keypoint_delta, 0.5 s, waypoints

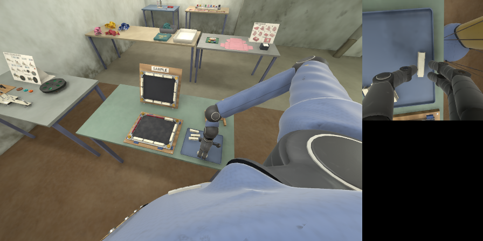R 153 819 340, -3 100 -5, -40 -6 -91, 25, tips 0 -24 177, 15 23 178, -15 23 178. Base. Camera 873, 0 80 60, 100 0 0

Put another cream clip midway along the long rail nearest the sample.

R501500505501499500504501509t500501500i500499500m500499500 B500500500
